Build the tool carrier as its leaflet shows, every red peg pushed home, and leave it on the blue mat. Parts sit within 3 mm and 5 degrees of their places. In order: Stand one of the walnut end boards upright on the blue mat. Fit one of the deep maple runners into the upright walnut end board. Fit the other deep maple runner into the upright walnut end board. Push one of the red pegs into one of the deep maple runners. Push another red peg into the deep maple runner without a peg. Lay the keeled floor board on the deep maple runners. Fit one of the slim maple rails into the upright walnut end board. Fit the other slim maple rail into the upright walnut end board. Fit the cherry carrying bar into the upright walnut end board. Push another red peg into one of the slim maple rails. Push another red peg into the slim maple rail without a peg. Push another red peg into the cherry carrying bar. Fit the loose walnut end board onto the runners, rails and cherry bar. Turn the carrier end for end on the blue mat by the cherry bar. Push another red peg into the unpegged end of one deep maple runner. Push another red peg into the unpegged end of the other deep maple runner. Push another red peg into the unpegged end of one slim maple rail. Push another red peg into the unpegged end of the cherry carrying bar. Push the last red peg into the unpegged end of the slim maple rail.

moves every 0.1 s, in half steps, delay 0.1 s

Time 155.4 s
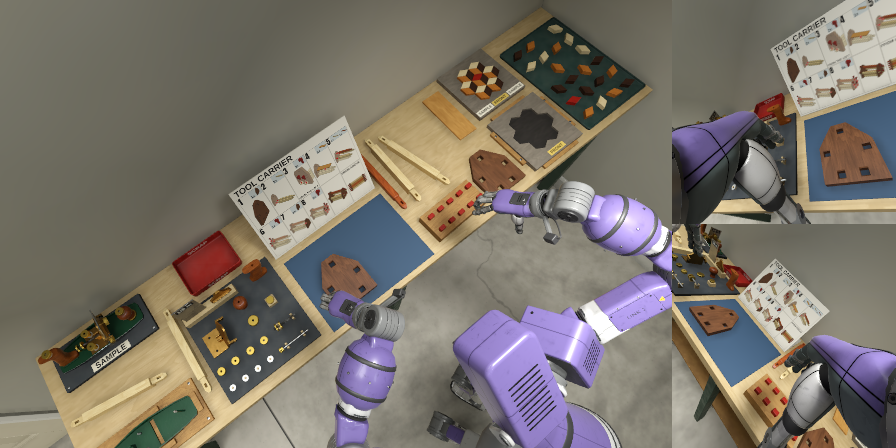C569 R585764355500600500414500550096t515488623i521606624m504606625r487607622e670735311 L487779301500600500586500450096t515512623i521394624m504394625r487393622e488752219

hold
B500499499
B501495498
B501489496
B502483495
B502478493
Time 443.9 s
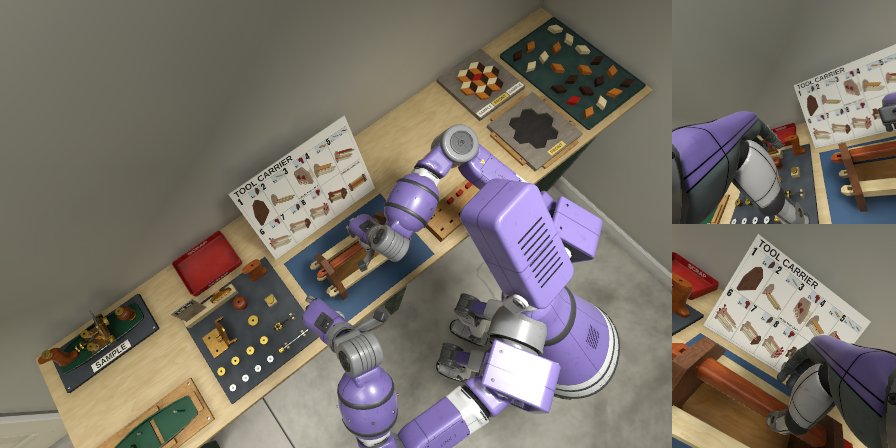C569 R496790352500600500443500582041t515519624i524575625m506575625r490540566e555733392 L474756296497598521582515445059t515504624i515402625m506457574r490460566e510760216

R498504500
R495520497
R495536493500498500500
R495542493
R497540496
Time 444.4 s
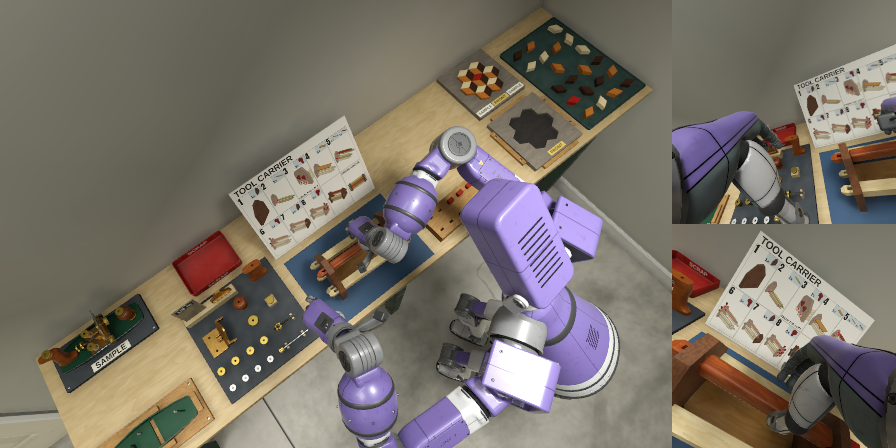C569 R495793352500600500443500582041t515519624i524575625m506575625r490540566e553735392 L474756296497598521582515445059t515504624i515402625m506457574r490460566e510760216

R498538498
R500532500
R500518500
R500506500
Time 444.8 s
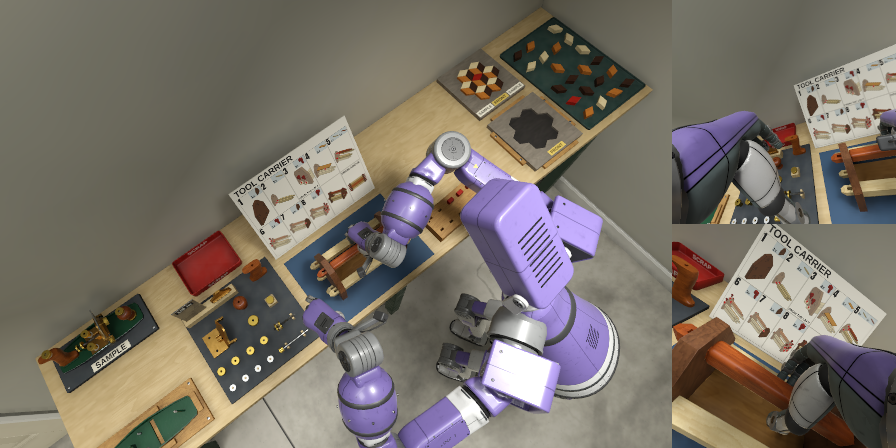C569 R494802351500600500442500582041t515519624i524575625m506575625r490540566e552739391 L474756296497598521582515445059t515504624i515402625m506457574r490460566e510760216

hold
hold
Rt501515500i498492501m498491501
Rt503528496i498483496m498484494
Rt504530494i498483496m499484494
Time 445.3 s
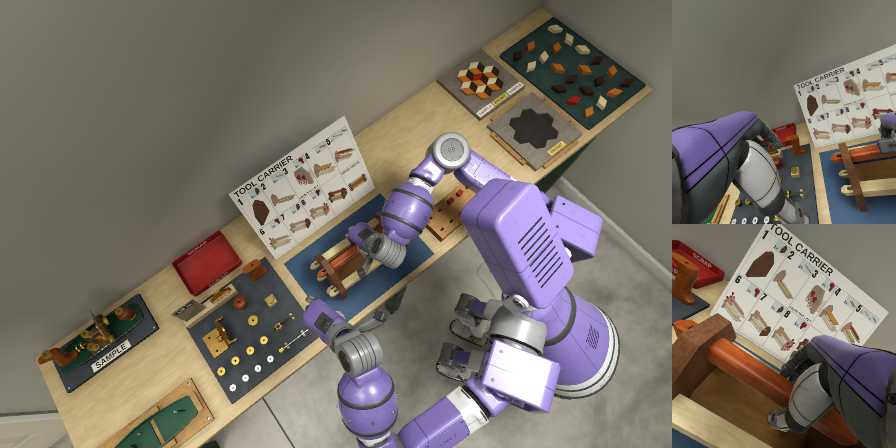C569 R494803351500600500442500582036t516522625i523573625m506573625r490540566e551740391 L474756296497598521582515445059t515504624i515402625m506457574r490460566e510760216

Rt505533488i499483494m500484492
Rt505536484i499484494m500485492
Ri499484494
hold
hold
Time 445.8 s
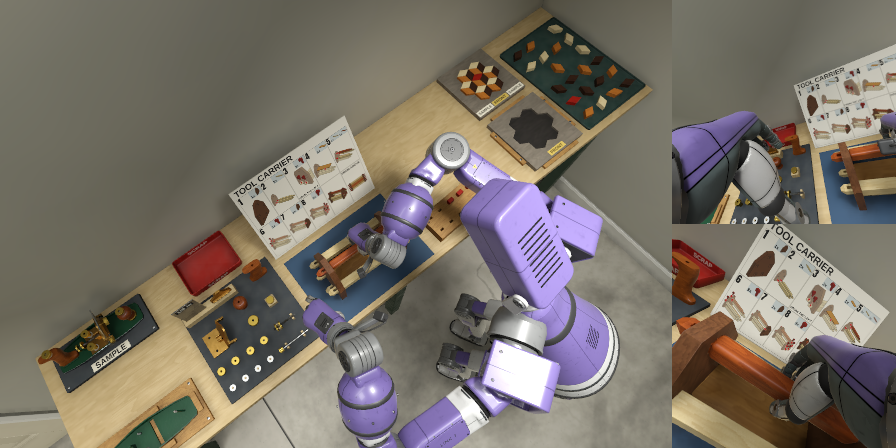C569 R494803351500600500442500581017t517532625i523565624m503565622r490540566e551740391 L474756296497598521582515445059t515504624i515402625m506457574r490460566e510760216

Rt504535484
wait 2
R500492500
R500486500
R500480500
R500472500
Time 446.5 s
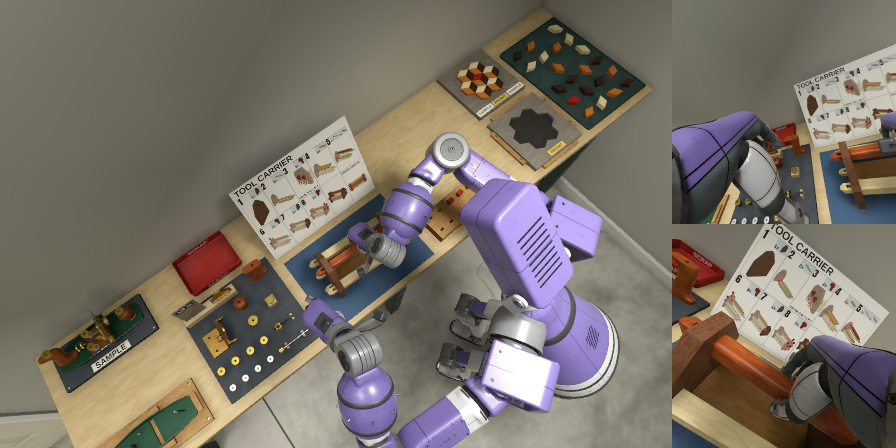C569 R494802351500600500442501582018t517532625i523565624m503565622r490540566e552740392 L474756296497598521582514445059t515504624i515402625m506457574r490460566e510760216

R500466500e506478497
R500460500e505476495
R502470498e504486497
Re502492498
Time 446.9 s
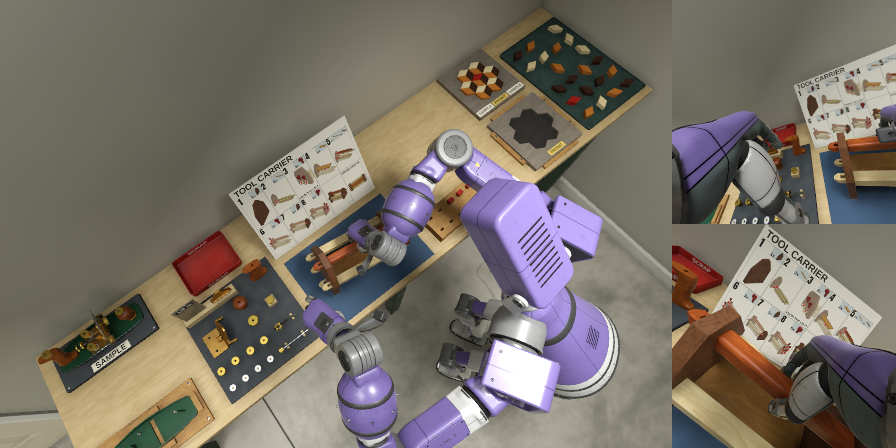C569 R494797351500600500442500582017t519532625i523565624m503564622r490540566e552736391 L474756296497598521582514445059t515504624i515402625m506457574r490460566e510760215

R502492500
hold
hold
hold
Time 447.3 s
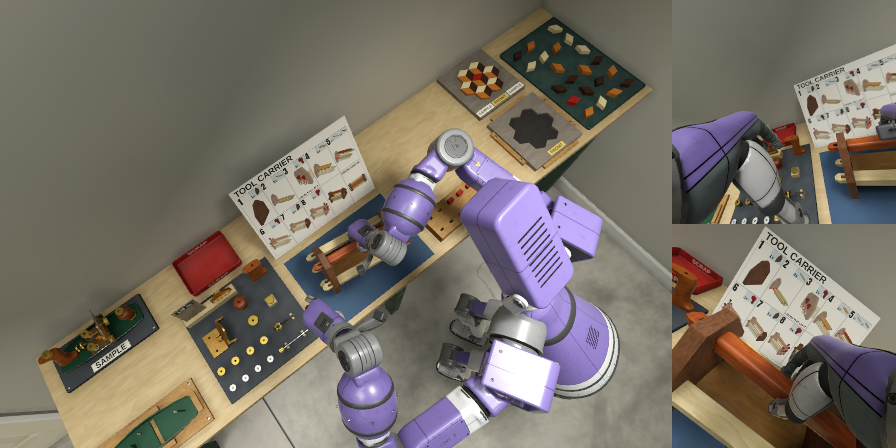C569 R494796351500600500442500582017t519532625i523565624m503564622r490540566e553736391 L474756296497598521582514445059t515504624i515402625m506457574r490460566e510760215

hold
R500494498
hold
hold
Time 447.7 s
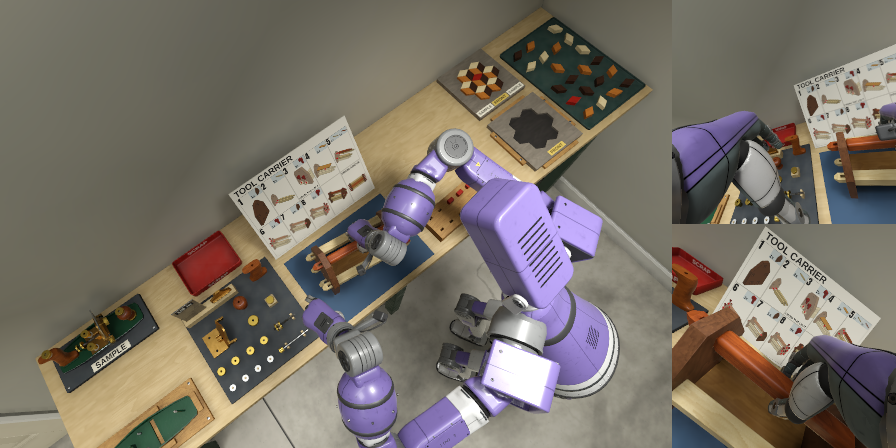C569 R494796351500600500442500582017t519532625i523565624m503564622r490540566e553736391 L474756296497598521582514445059t515504624i515402625m506457574r490460566e510760215

R502492500
hold
R502492500502494500500
R502492498502482500500
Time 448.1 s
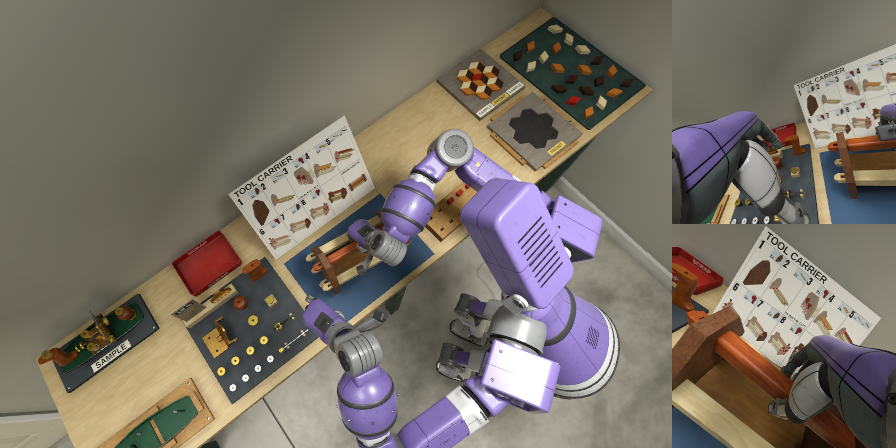C569 R494796351500600500442500581017t519532625i523565624m503564622r490540566e553736391 L474756296497598521582514445059t515504624i515402625m506457574r490460566e510760215

R503492494500470500500
R505492491500460500500
R507492491500452500500e527500533
R505492491500450502500e529498532
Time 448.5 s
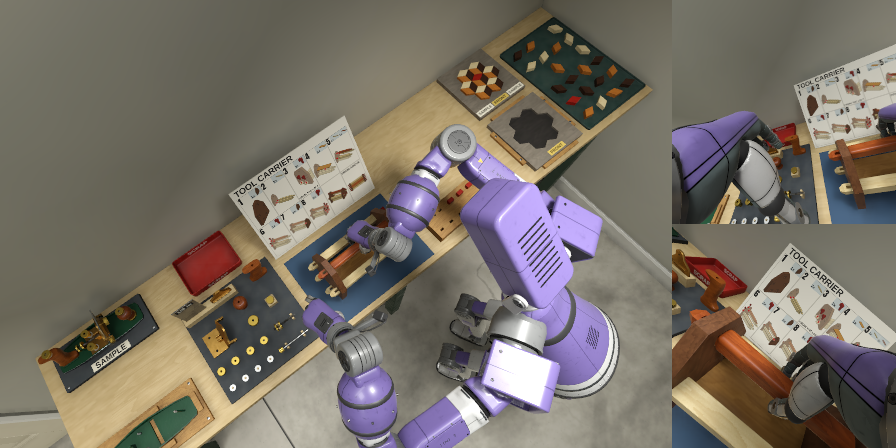C569 R495797350501600500425500566017t519532625i523566624m503564622r490540566e555736394 L474756296497598521582514445059t515504624i515402625m506457574r490460566e510760215

R505492493498450502500e529502530
R505492493498450500500e529506530
R505492493500450500500e529508530
R503492494500452500500e526508527
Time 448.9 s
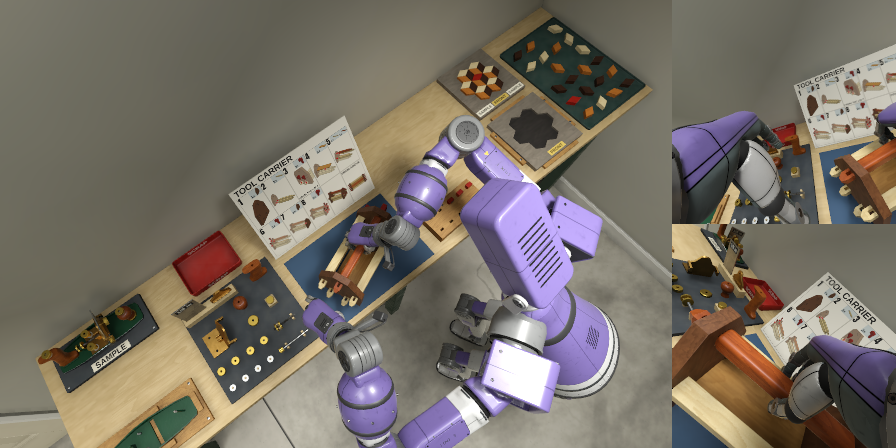C569 R496797348500600500406500535017t519532625i523566624m503564622r490540566e561737401 L474756296497598521582514445059t515504624i515402625m506457574r490460566e510760215

R503492494500450500500e528508528
R503492494498450500500e526510525
R503492494498450502500e525508523
R503492494498450502500e521508517
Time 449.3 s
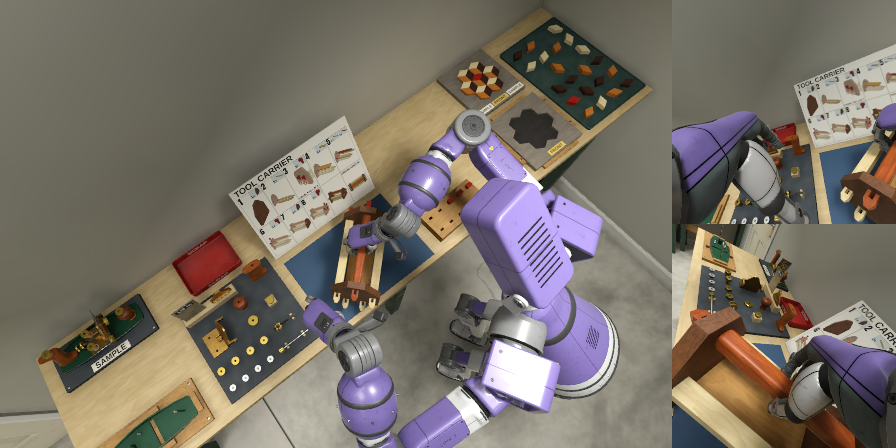C569 R496796347501600500400501500017t519532625i523566624m503564622r490540566e566740407 L474756296497598521582514445059t515504624i515402625m506457574r490460566e510760215

R503492495500450500500
R501492496500452500500
R501492496500450500500
R501492496500450502500
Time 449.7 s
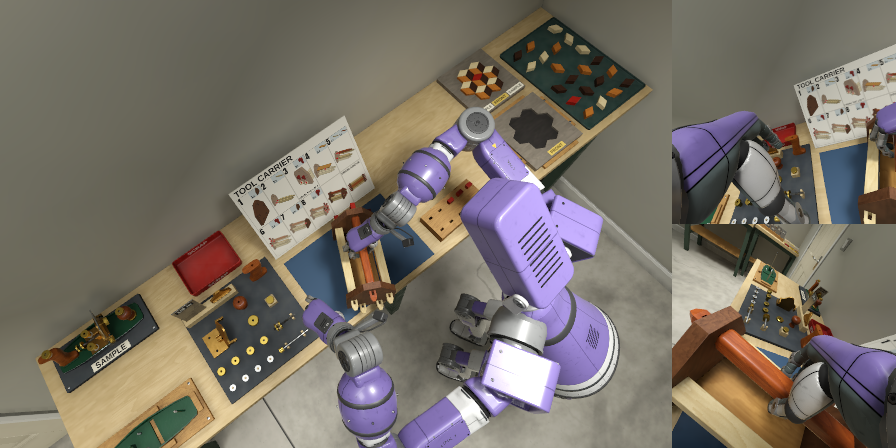C569 R497796346501600500405501469017t519532625i523566624m503564622r490540566e570742410 L474756296497598521582514445059t515504624i515402625m506457574r490460566e510760215

R500492498500450502500
R500492498498450500500
R500492498500450500500
R500492498500450500500e485522494
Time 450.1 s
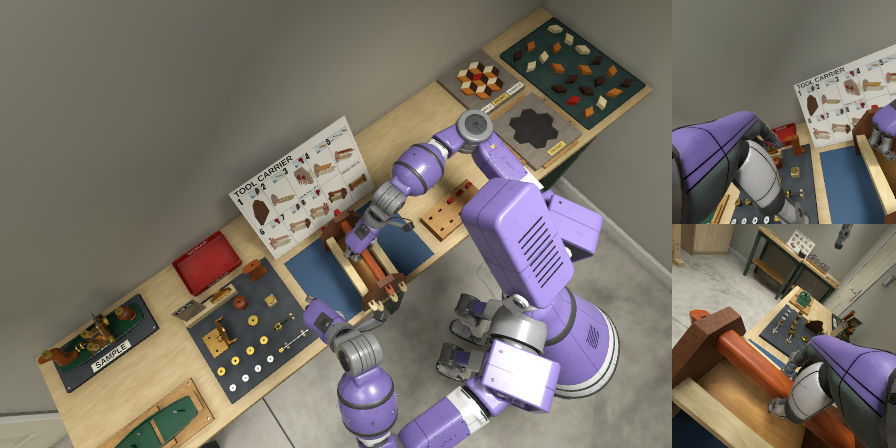C569 R496796346500600500422500438017t519532625i523566624m503564622r490540566e570747412 L474756296497598521582514445059t515504624i515402625m506457574r490460566e510760215

R498492498500450500500e482518490
R498494500500448500500e478522487
R498492500500448502500
R498496500500450500500
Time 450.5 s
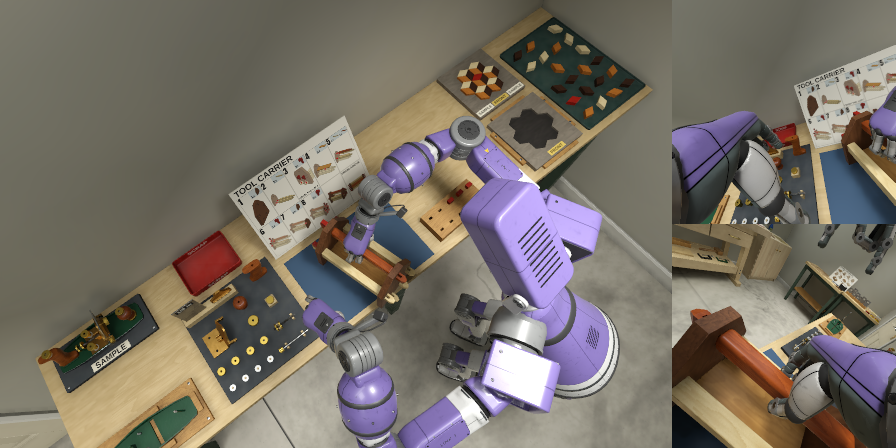C569 R496796346500600500453500412017t519532625i523566624m503564622r490540566e566752410 L474756296497598521582515445059t515504624i515402625m506457574r490460566e510760215

R496492501500450500500e470512476
R496492501500450500500e466508471
R496492503500452500500e465506469
R496492503500452500500e467504466
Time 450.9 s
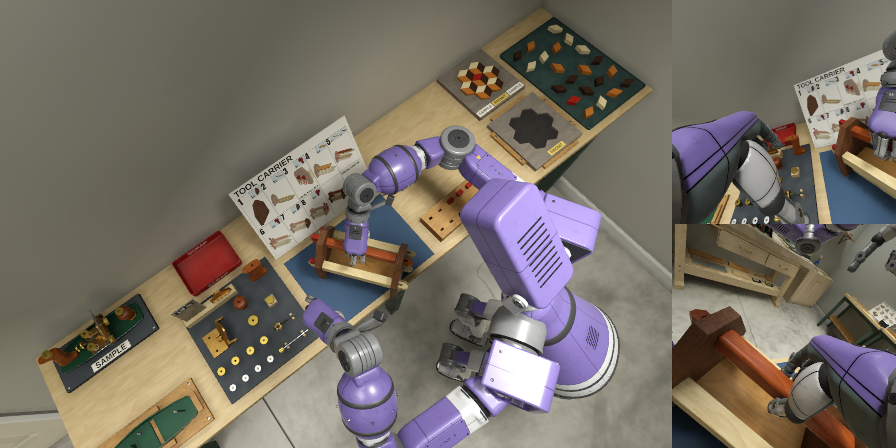C569 R495796346500600500487500401017t519532625i523566624m503564622r490540566e560756405 L474756296497598521582514445059t515504624i515402625m506457574r490460566e510760216

R496492503500450500500e466502462
R494492503500450500500e466498458
R494494503500450500500e461498453
R495492505500452500500
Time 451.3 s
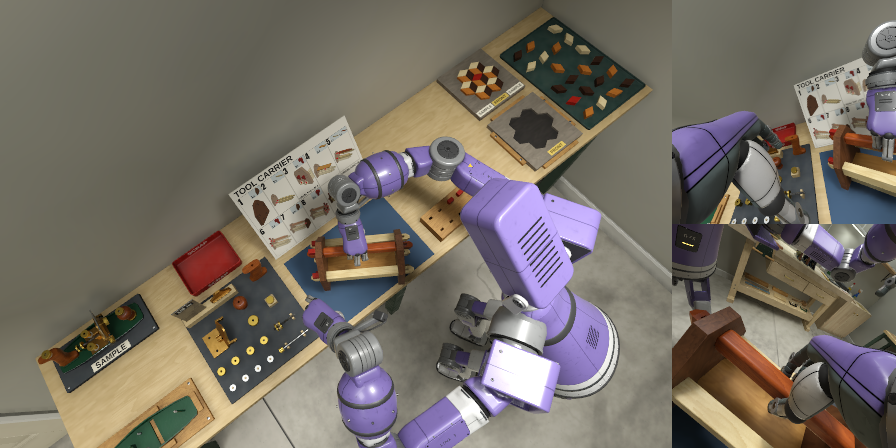C569 R494797347500600500522500402017t519532625i523566624m503564622r490540566e553757397 L474756296497598521582514445059t515504624i515402625m506457574r490460566e510760215

R497492505500452500500
R497494505502454500500
R496494503502456500500e473490449
R494496503500460500500
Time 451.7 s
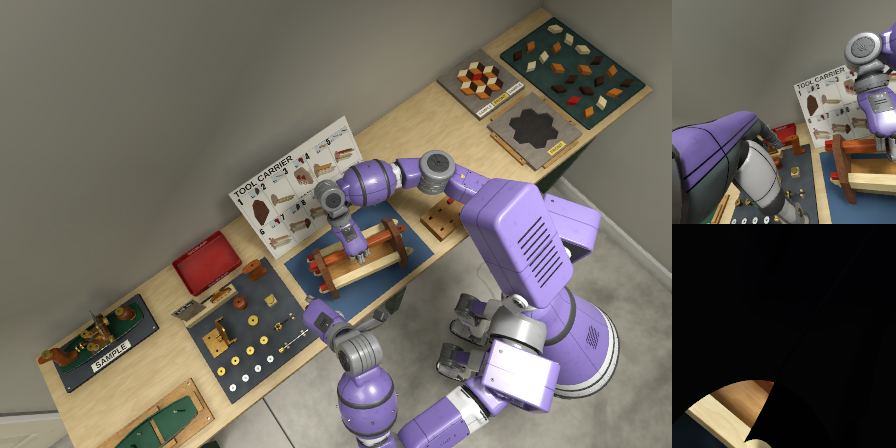C569 R493797348500600500553500415017t519532625i523565624m503564622r490540566e546757387 L474756296497598521582514445059t515504624i515402625m506457574r490460566e510760216

R496502503500470500500
R498512502500484500500
R502518502502494500500
R502520500
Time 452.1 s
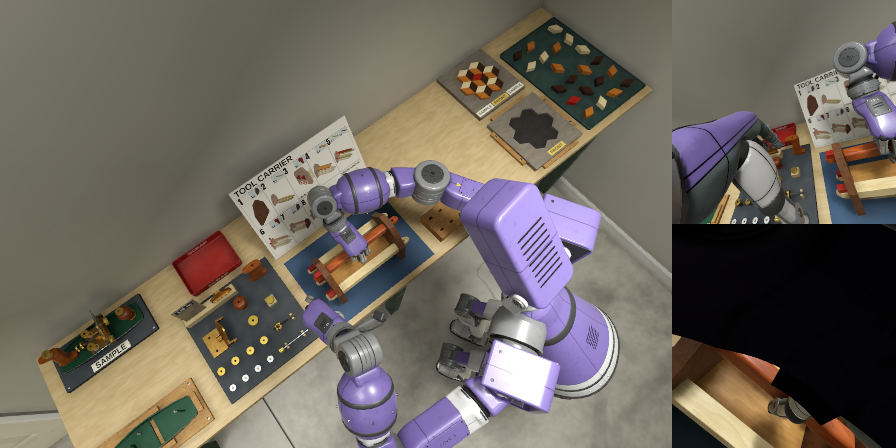C569 R492799348500600500568499427017t519532625i523565624m503564622r490540566e542757380 L474756296497598521582514445059t515504624i515402625m506457574r490460566e510760216

R502512500
R500502500
hold
hold
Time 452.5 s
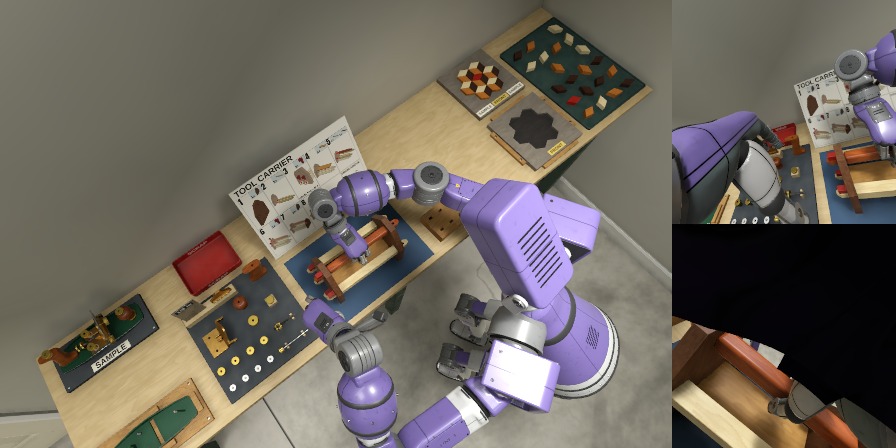C569 R492802348500600500568500427017t519532625i523566624m503564622r490540566e542759380 L474756296497598521582514445059t515504624i515402625m506457574r490460566e510760216

Rt501529488i499486495m501489495
R502498500t500511497i500495499m500496499
R502482500t500499500i500501500m500501500e500484500
R500462500t500499500
R500446500t500499500i500502500m500502500
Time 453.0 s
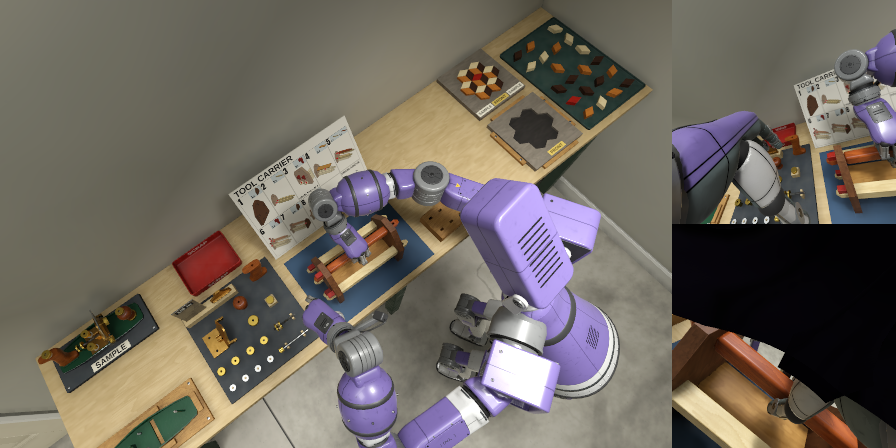C569 R492802348500600500568500427020t519531625i523567625m502565622r490540566e542758380 L474756296497598521582514445059t515504624i515402625m506457574r490460566e510760216

R500442500t500499500i500502500m500502500
R500444500t499495499i500505500m500505500
R500452500t498488499i500509501m501510502
R502472500t497490499i500507500m502509502
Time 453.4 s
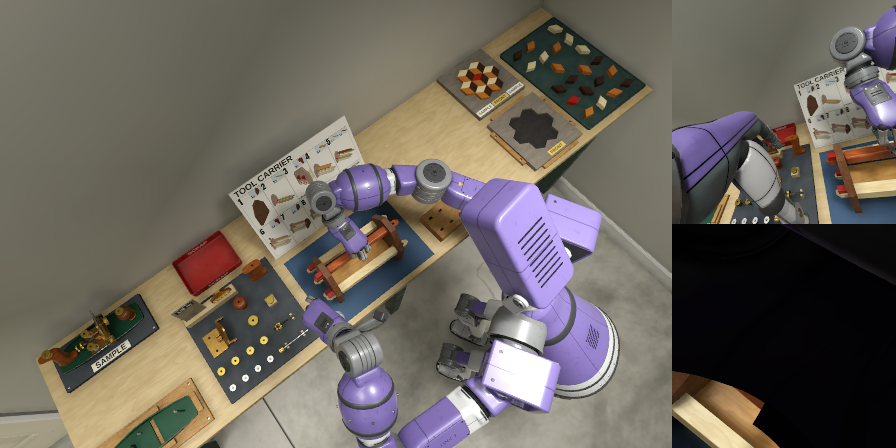C569 R492790348500600500568500426025t519529625i523570625m502568622r490540566e542752378 L474756296497598521582514445059t515504624i515402625m506457574r490460566e510760216

Ri500503500m503505502
Rt498498500i500498500m502501501
Rm502498501
Rt499500500
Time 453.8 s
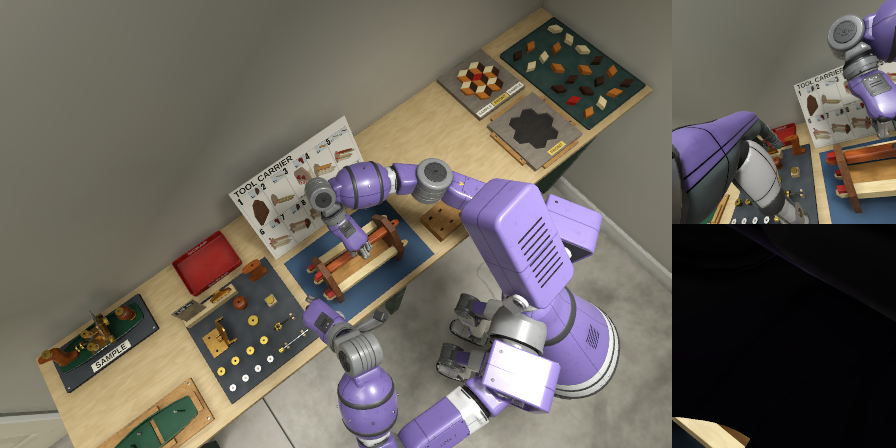C569 R492786348500600500568500427042t516519624i523576625m505576625r490540566e541750378 L474756296497598521582514445059t515504624i515402625m506457574r490460566e510760216

hold
Rt499500500i500502501
Rt499493501i499509502m499492497
Rt500482501i496520501m499478480
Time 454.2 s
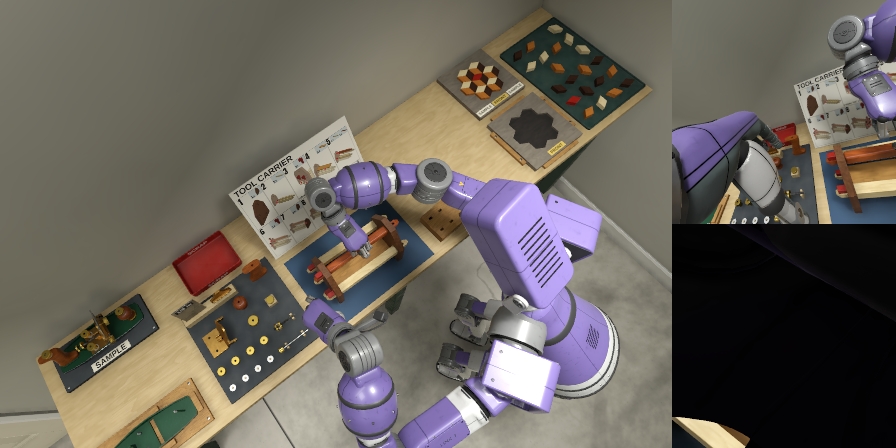C569 R492786348500600500568500427042t515518625i523576626m506574625r490540566e541750378 L474756296497598521582515445059t515504624i515402625m506457574r490460566e510760216

Rt500474499i493524499m499471461
Rt500477498i494521497m500480456
Rm501493475
Ri498504498m501499489
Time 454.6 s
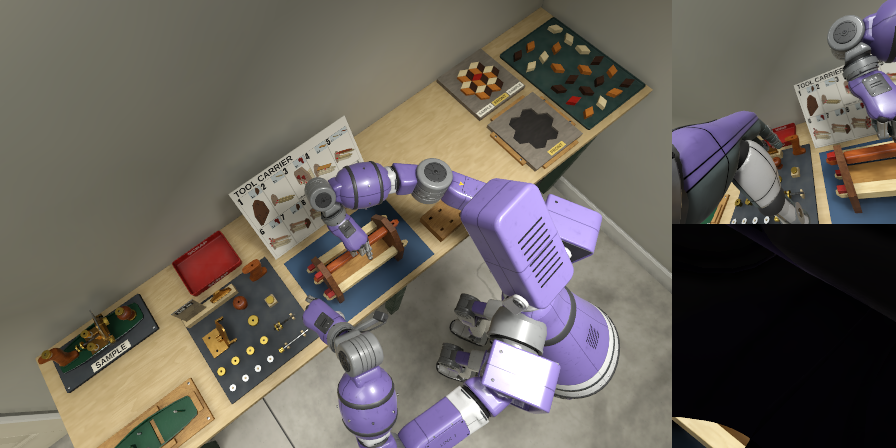C569 R492786348500600500568500427068t515491624i517603625m505543581r490540566e541750378 L474756296497598521582515445059t515504624i515402625m506457574r490460566e510760216

Rm501500496
Rm500500497
R503498504500504500500t500509501i499489502
R508496513501516496500t500515501i500484502
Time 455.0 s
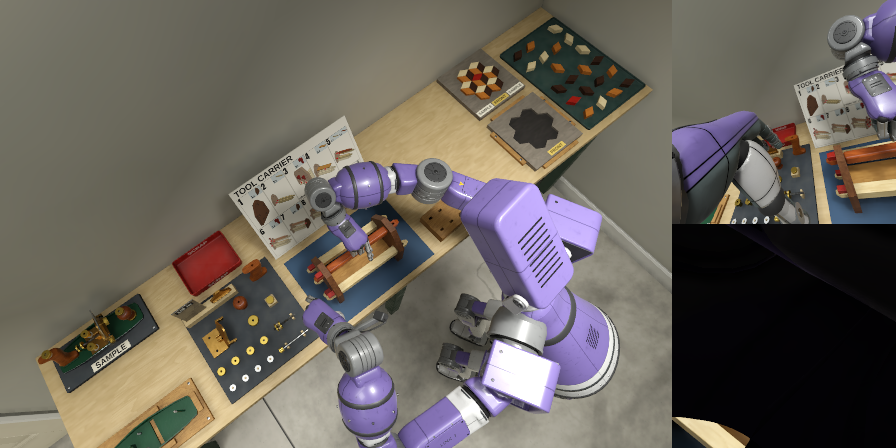C569 R492786348500600500568500427071t515488623i515605623m506543575r490540566e541750378 L474756296497598521582515445059t515504624i515402625m506457574r490460566e510760216

R514492524505530491500t500515501i500484501
R521490535506544487500t500512500i500488500e532492556
R527488545508554485500t500513500i500488500
R529486548508558483500t500513500i500488500
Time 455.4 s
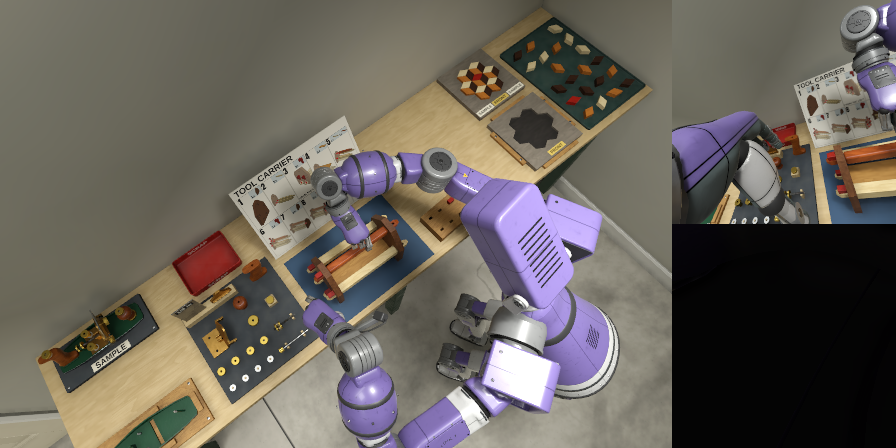C569 R496784354508600503548499412042t515507624i515585625m506543575r490540566e545750385 L474756296497598521582515445059t515504624i515402625m506457574r490460566e510760215

R531488550505558481500t500512500i500488500
R531486550503558481500t500509500i500493500
R532486552501562482500t500508500i500495500
R530486552499562480500t500500499i500496499e563494560
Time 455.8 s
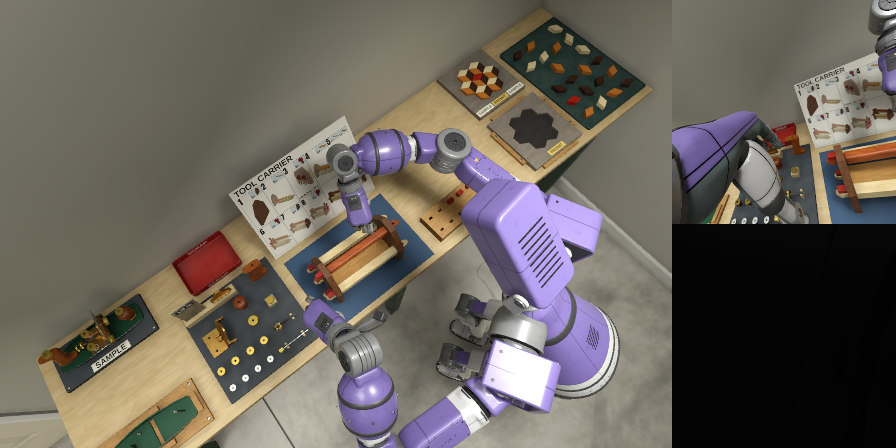C569 R503782364522598501508499400022t515521625i515572625m506543574r490540566e555750399 L474756296497598521582514445059t515504624i515402625m506457574r490460566e510760215

R532486554497562480500t501513497i502482496m500500498r500500498
R530486552495558480500t500502500i500498500m500501500r499500500
R532486554494560483500t501514497i501489497m500500499r500500499
R529488550492556483500t500496502i499507502m500500501r500500501
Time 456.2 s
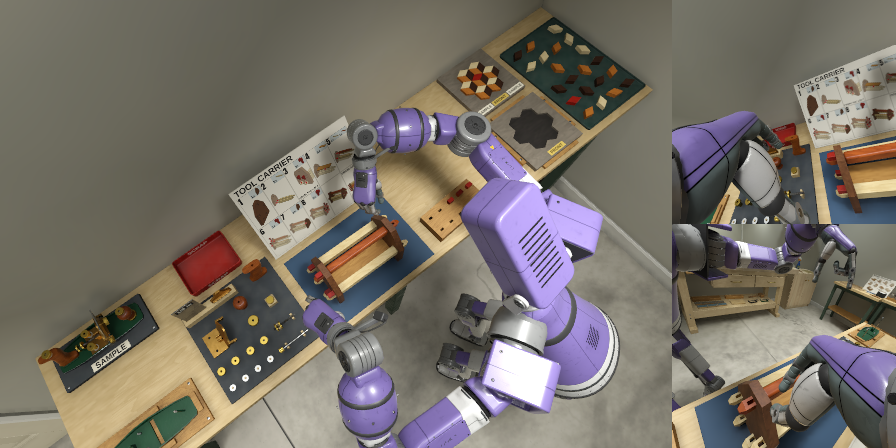C569 R509779375532594487464499407010t515528623i516563624m506544574r490540565e569749411 L474756296497598521582515445059t515504624i515402625m506457574r490460566e510760215

R528490544492550485500t500496501
R521492533494538489500e552498525
R513494522497526492500e537496517
Re515498506
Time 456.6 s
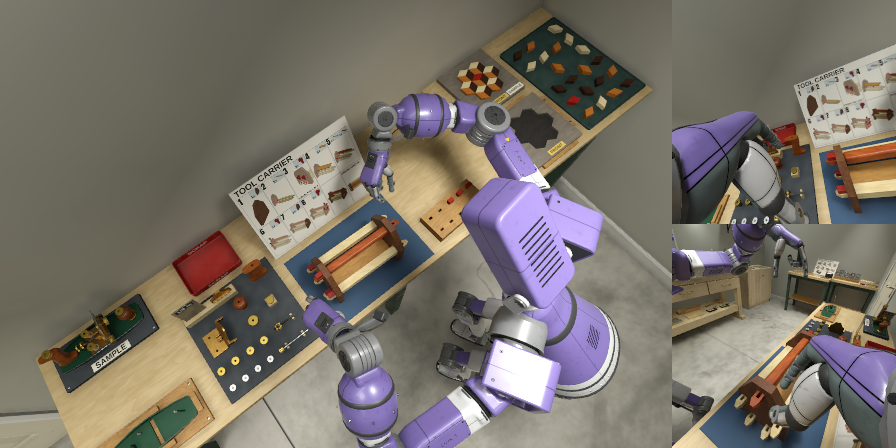C569 R515776383534590471436500423015t515526624i515567625m506544574r490540566e582750419 L474756296497598521582515445059t515504624i515402625m506457574r490460566e510760215

hold
hold
hold
B497501496
B489505483
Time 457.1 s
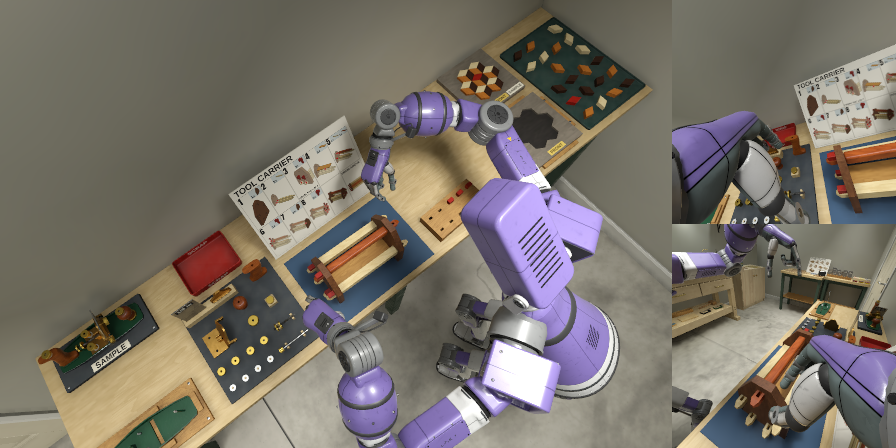C569 R515776383534589470434500425015t515526624i515568626m506544574r490540566e584750420 L474756296497598521582515445059t515504624i515402625m506457574r490460566e510760215

R502500500 B477511465
B465516448
B459519438
L505498495500500502500 B459519439
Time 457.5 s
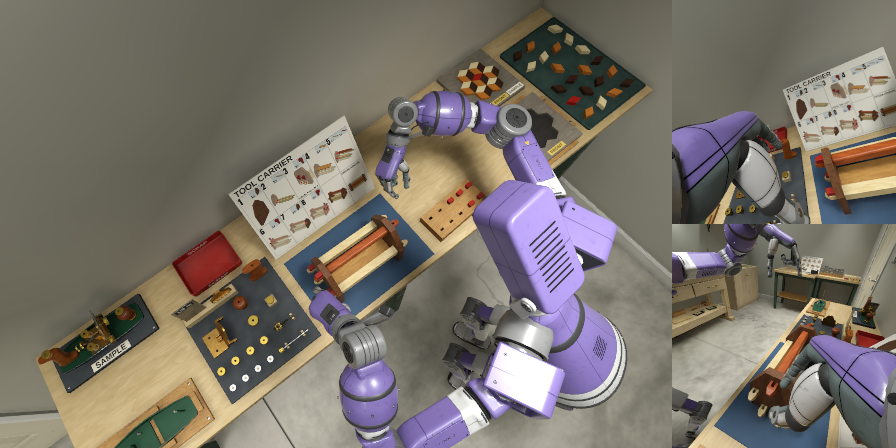C569 R528777385532589467427500431015t515526624i515568626m506544574r490540566e601750415 L480756301499598521577514438059t515504624i515402625m506457574r490460566e509760218

B464517446
B474512462
B489506482
hold
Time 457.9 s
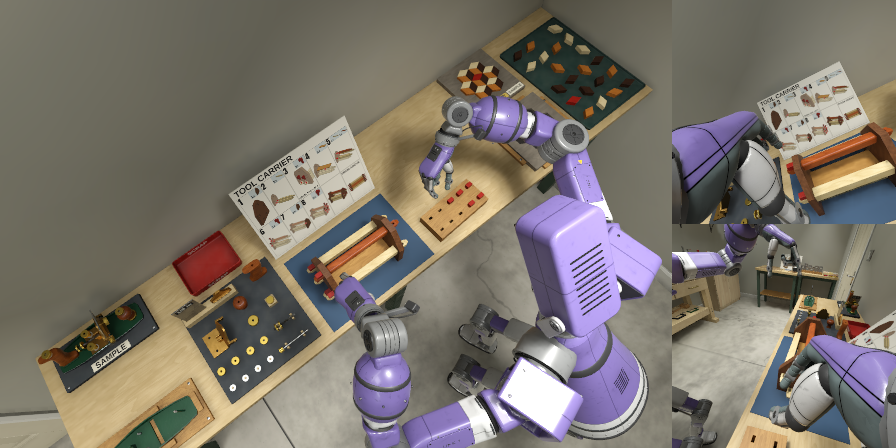C569 R554776383526589463418500443015t515526624i515568626m506544574r490540566e630750402 L494756307501598521567515427059t515504624i515402625m506457574r490460566e509760222

hold
hold
hold
hold
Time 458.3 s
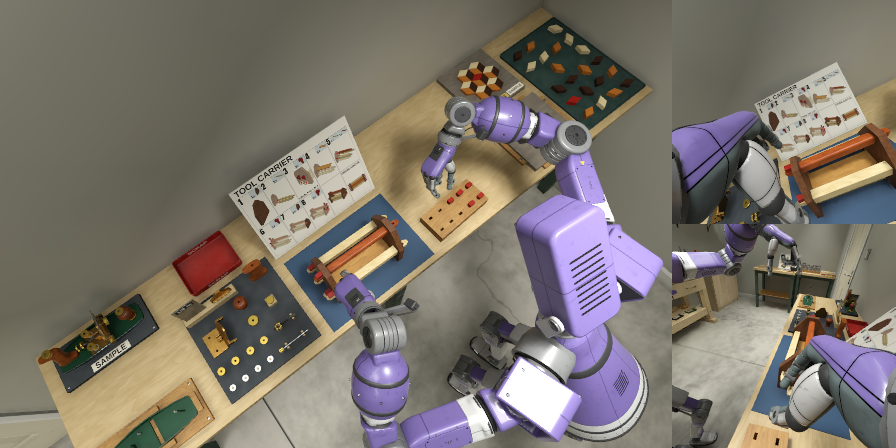C569 R554777384526589462417500444015t515526624i515568626m506544574r490540566e630750402 L493756309501598521566515426059t515504624i515402625m506457574r490460566e509760222

hold
L498500502
hold
hold
